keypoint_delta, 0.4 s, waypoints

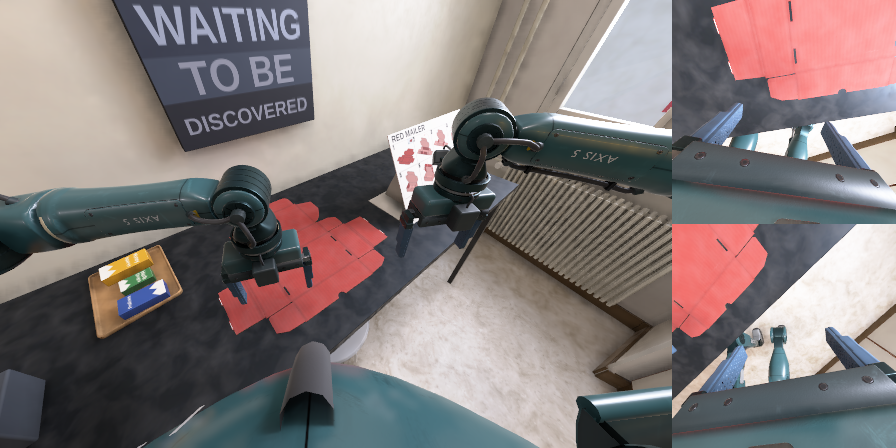R 177 308 281, -1 100 -1, 98 1 18, 110. L -111 370 230, 2 100 1, 96 -2 27, 110. Base. Camera 517, 0 67 74, 100 0 0

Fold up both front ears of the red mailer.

R463575558503498471487504524 L499604514485495548527504463 B500500500
